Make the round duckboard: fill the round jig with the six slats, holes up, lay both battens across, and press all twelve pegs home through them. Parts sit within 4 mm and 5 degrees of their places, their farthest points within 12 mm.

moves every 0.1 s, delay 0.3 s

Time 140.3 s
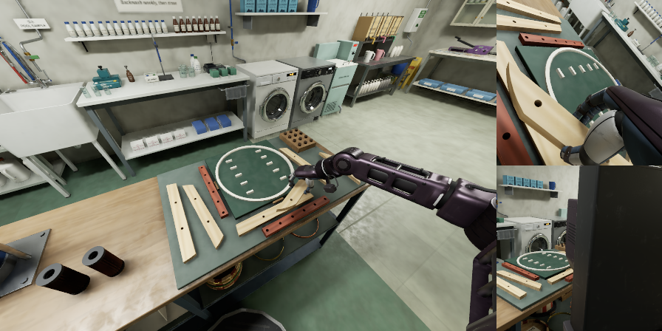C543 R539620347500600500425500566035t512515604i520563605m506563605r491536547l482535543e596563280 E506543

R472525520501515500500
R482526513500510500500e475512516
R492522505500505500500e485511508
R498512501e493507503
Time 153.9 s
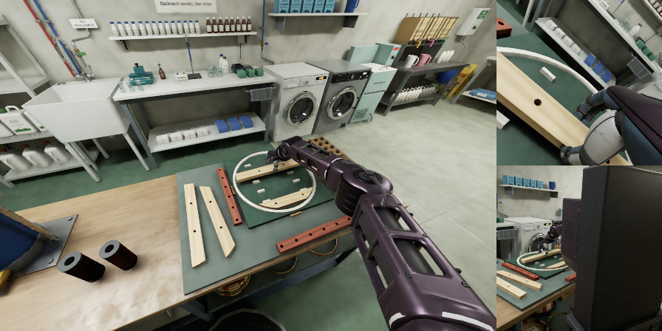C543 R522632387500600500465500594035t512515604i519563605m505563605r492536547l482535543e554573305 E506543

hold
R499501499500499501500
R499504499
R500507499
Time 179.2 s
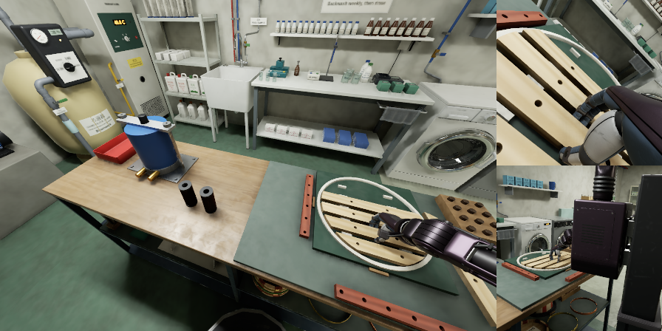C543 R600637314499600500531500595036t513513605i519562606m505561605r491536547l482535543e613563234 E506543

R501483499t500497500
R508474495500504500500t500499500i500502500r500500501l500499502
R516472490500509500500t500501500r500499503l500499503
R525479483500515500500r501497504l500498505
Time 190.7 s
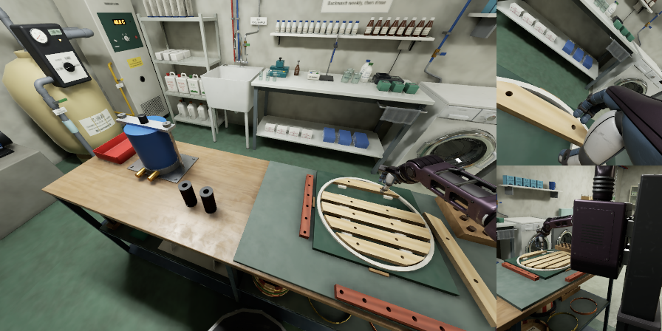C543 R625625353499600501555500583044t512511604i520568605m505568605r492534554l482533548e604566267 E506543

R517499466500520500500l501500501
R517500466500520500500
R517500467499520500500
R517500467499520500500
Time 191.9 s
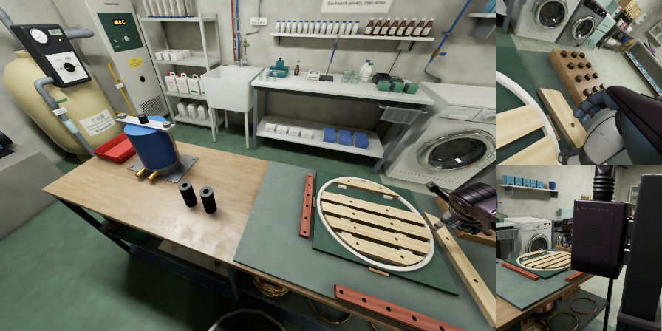C543 R648625312500600500599500513044t512511604i520568605m505568605r492534555l482533550e612563243 E506543

R510513479499513500500
R506516488
R502516495500503500500
R499510499
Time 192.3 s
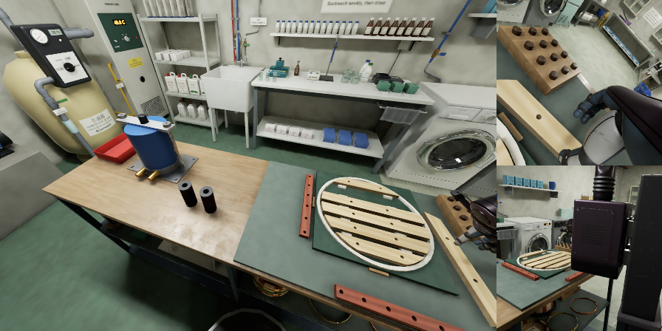C543 R655626299500600500599501486044t512511604i520568605m505568605r492534555l482533550e613562239 E506543

hold
hold
hold
hold
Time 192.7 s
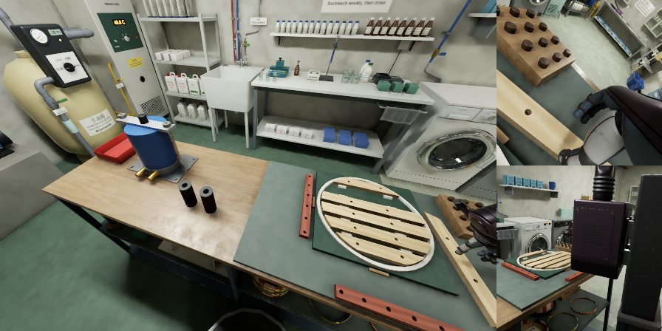C543 R657632295499600500598501479044t512511604i520568605m505568605r492534555l482533550e612564239 E506543

R499499501
hold
R499500501
hold
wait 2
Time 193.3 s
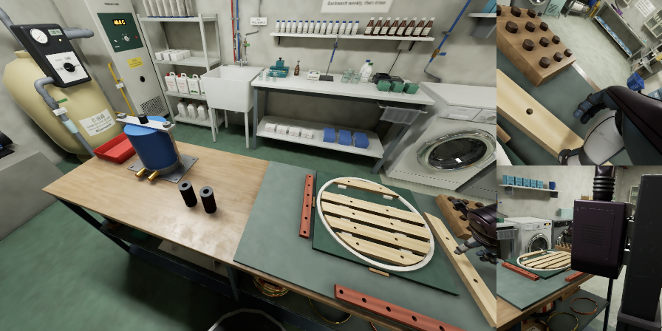C543 R657632296499600500598501480044t512511604i520568605m505568605r492534555l482533550e612564240 E506543

R500506499500500499500t500499500i500501500m500501500
R500512499e500501507
R500515499
R500514500
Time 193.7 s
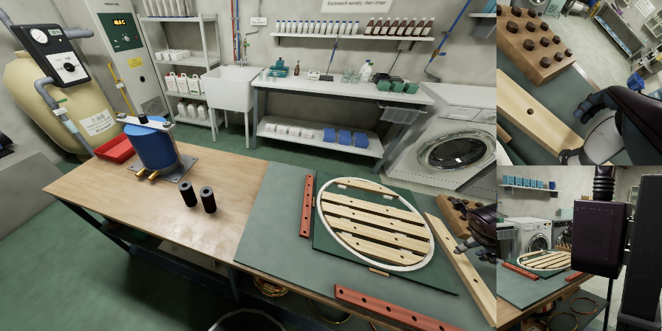C543 R657633296500600500598500480044t512511604i520568605m505568605r492534555l482533550e612564240 E506543

R499512499
R499509499
R499504500
hold
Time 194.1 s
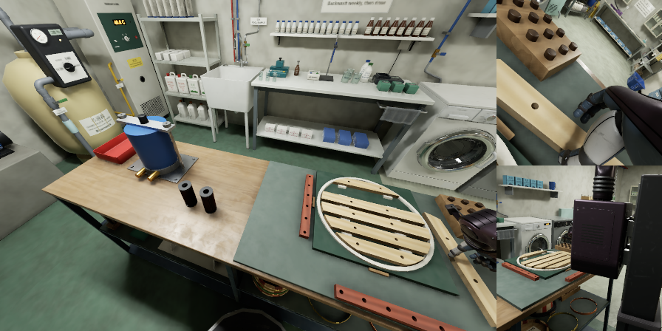C543 R657639296500600500598500480046t512510604i520568605m505568605r492534555l482533550e612565242 E506543

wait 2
R499500500t500505500i500495500m500495500
hold
Rt500505500i500495500m500495500
Rt500501500i500495500m500495500
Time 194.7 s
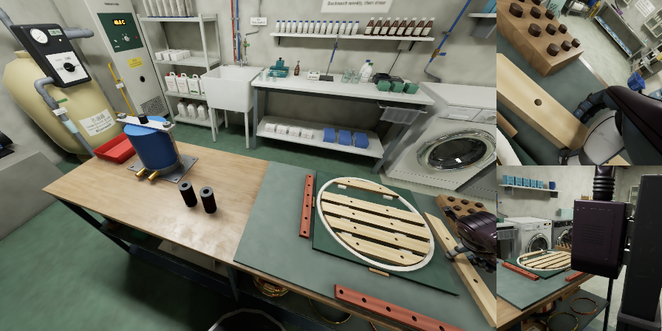C543 R657641296500600500598500480046t512510604i520568605m505568605r492534555l482533550e612566243 E506543

Rt500503500i500499500m500499500
Rt501509499i500497500m500497499r500500499l500500499
Rt501516497i499496499m500495498r500500497l500500498
R499498499t501516497i499494499m500494498
R499491499t501516497i499492499m500492498l501500498
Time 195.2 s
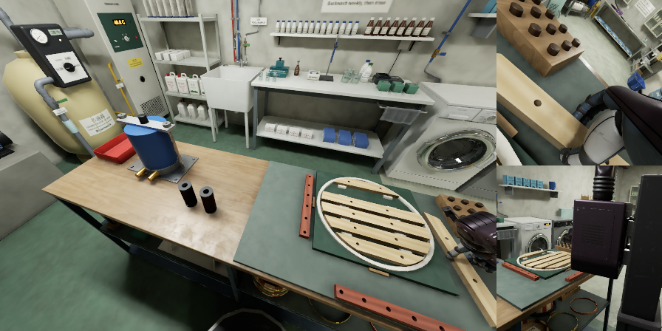C543 R657641296500600500598500480038t512513605i520563605m505563605r492534555l482533550e612566243 E506543

R499481500r500500498l501500498
R498471501500499500500r500500498
R495467504500497500500r500500498l500500498
R490473511500492500500
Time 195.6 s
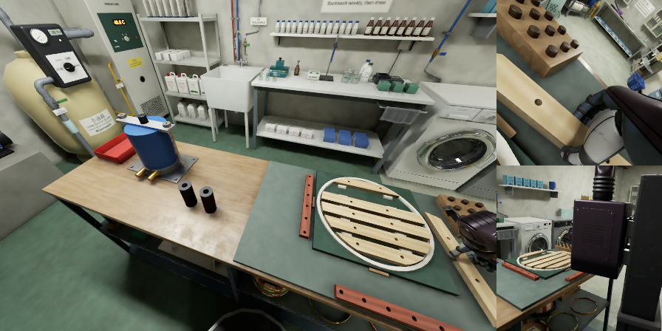C543 R657639296500600500598500480035t513516604i520564605m505563605r492534552l482533547e612565243 E506543

R484485519500486500500r500500498l500500498
R480494524500482500500
R478498527500480500500
R478499528500479500500r500501499l500501499
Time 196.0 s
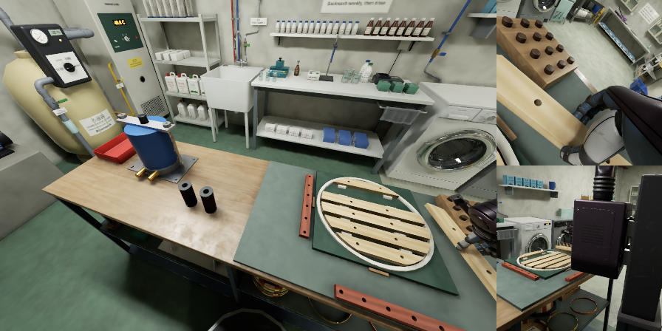C543 R655628299500600500599500487035t513515604i520563605m506563605r492533550l482533545e613562239 E506543

R477499528500479500500
R477499528500479500500
R477499528500479500500
R477499528500480500500r500501499l500501499
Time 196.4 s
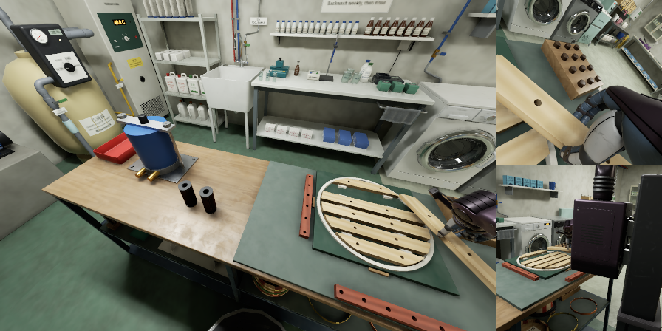C543 R646627310500600500599500516035t513515604i520563605m506563605r492534549l482534544e612562241 E506543

R477499528501479500500
R477499527501479500500
R478499526500480500500e497500512
R478499527500480500500r499501499e497497516
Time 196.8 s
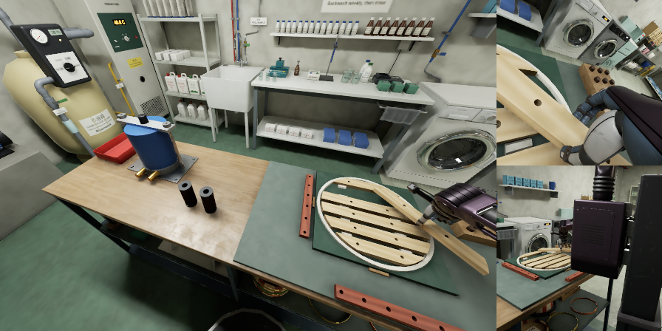C543 R637627321500600500590500544035t513515604i520563605m506563605r492535548l482535543e612563245 E506543

R478499528500480500500e496498516
R477498528500479500500e495503517
R477498527500479500500e495503515
R478499527500479500500e493502519
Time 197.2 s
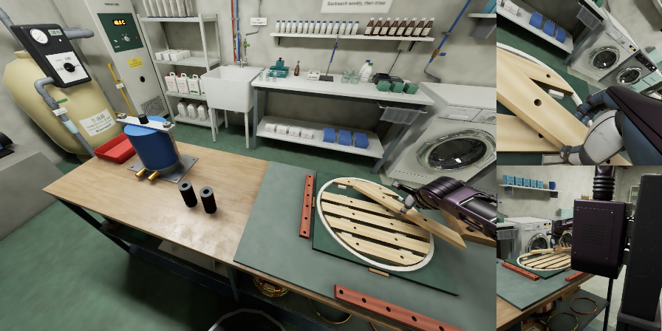C543 R628627333500600500573500568035t513515604i520563605m506563605r491536547l482535542e610563250 E506543

R478499527501480500500e493502518
R479502525501482501500
R482506521500484500500
R488508514500489500500
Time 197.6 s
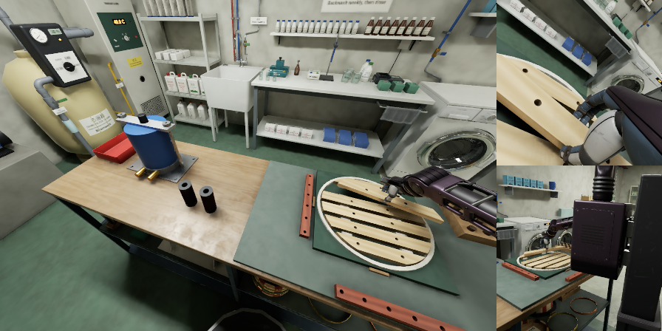C543 R619627344500600500550500587035t513515604i520563605m506563605r491536547l482535542e608565258 E506543

R493511506
hold
R499502499
hold
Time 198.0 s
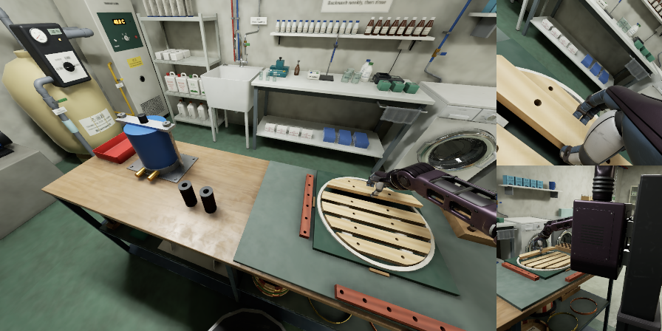C543 R613630352500600500533500595035t513515604i520563605m506563605r491536547l482535542e605565265 E506543

hold
R499499499500499500500
hold
hold
hold
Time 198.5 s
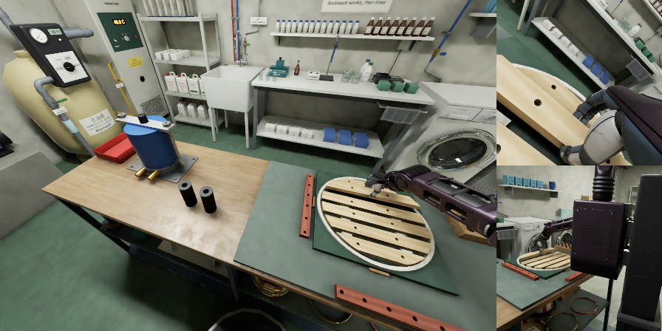C543 R613631352500600500532500595035t513515604i520563605m506563605r491536547l482535542e604566266 E506543

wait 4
R500501499501501501500
R501504499501501502500
R500507499
R499508499
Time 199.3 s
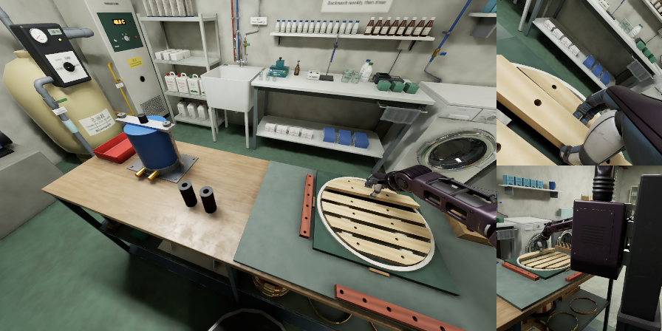C543 R613631352500600500532500595035t513515604i520563605m506563605r491536547l482535542e604566266 E506543

R499507499
R499506499
R499504500
R499503500
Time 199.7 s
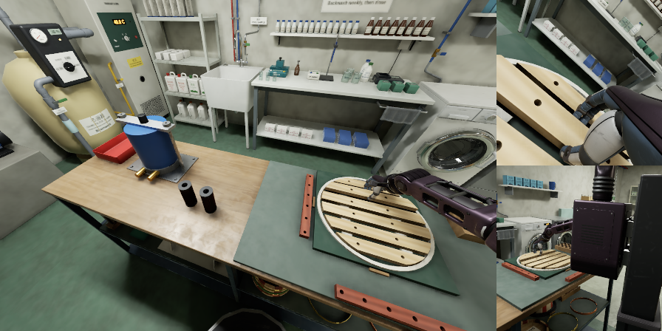C543 R614634352498600501532500595035t513515604i520563605m506563605r491536547l482535542e604568266 E506543

hold
hold
hold
Rt500512498i500494499m499494499
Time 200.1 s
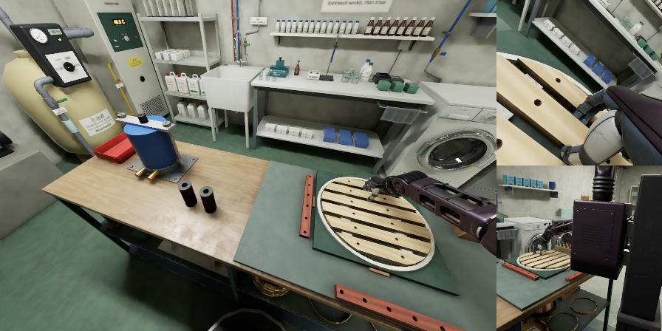C543 R614636352498600501532500595035t513515604i520563605m506563605r491536547l482535542e604569266 E506543

R499499499t500504500i500498500m500498500
Rt500499500i500501500m500501500
R499498499t500497500i500503500m500503500
R498491499t500496500i500504500m500504500
R497482499500499500500
R493474499500495500500r500499501l500500501
R488472498500491500500l501498502
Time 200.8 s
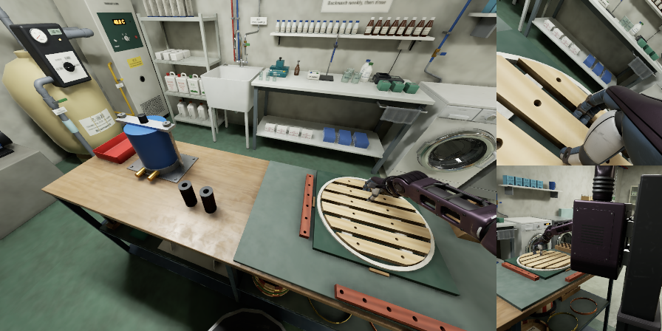C543 R614636352498600501532500595040t512513605i520566606m505566605r491536547l482535542e604569266 E506543

R480479498500486500500r500499505l500499503
R475489498500483500500r500499504l501498505
R473496498500480500500
R472499498500480500500r500500504l500500503
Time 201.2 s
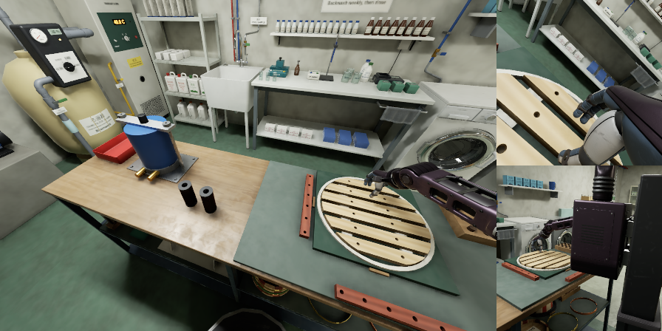C543 R610626352498600501524500597045t512510605i520568606m505568605r491535548l482534544e605566264 E506543

R473499498500480500500r500500504l500500501e499499503
R472499498500480500500r500500502l500500502e499499502
R472499498501480500500r500500501e499501502
R472500497500480500500e498502503
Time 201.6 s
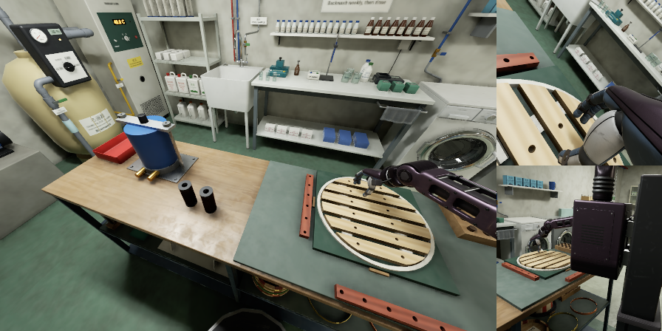C543 R600625351498600500497500600045t512510605i520568606m505568605r491534553l482533548e606565263 E506543

R473499498500480500500
R473500498500480500500
R473500498500480500500
R472500497500480500500
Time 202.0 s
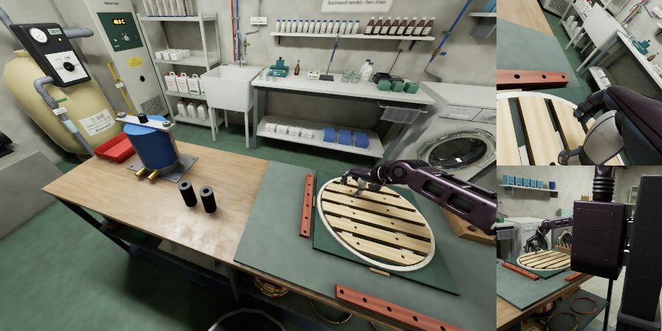C543 R589625350498600500469500595045t512510605i520568606m505568605r491534555l482533550e605565264 E506543

R473500497500481500500
R472499498500480499500
R473499498500480499500
R472499498500480500500
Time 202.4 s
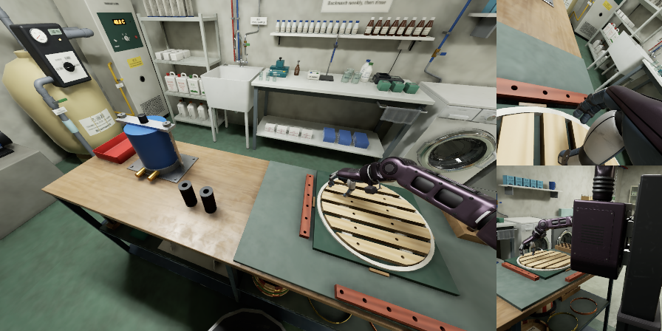C543 R578625349499600500443500582045t512510605i520568606m505568605r491534555l482533550e604567267 E506543

R473500498500480500500
R473500498500480500500
R473499498500480500500
R473500497500481500500e489501514
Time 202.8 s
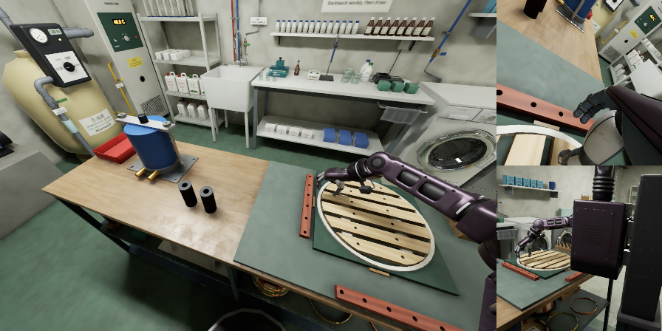C543 R567625349499600499423500563045t512510605i520568606m505568605r491534555l482533550e601569272 E506543

R477505497500484500500
R483511498500488500500
R490515499500493500500
R496515499
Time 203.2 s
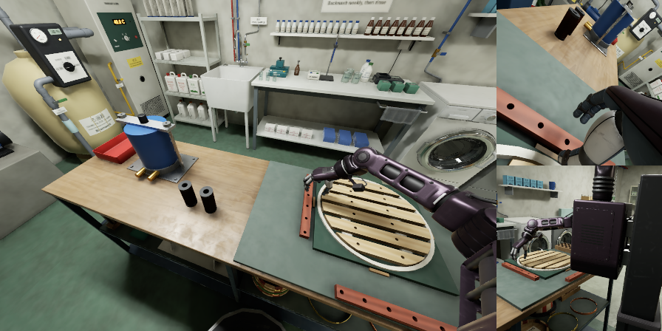C543 R557625348500600500408500540045t512510605i520568606m505568605r491534555l482533550e596570278 E506543

R499509499
hold
R499500499
hold
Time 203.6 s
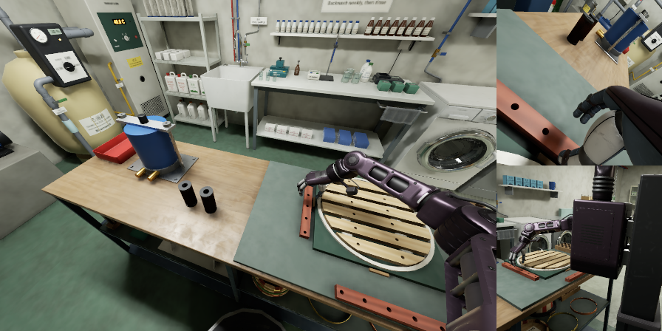C543 R554631348500600499405500531045t512510605i520568606m505568605r491534555l482533550e593573281 E506543

hold
R500506500501500499500t500505500i500495500m500495500
R501512500501501499500
R501515500t500505500i500495500m500495500
R500514500t500504499m500498499
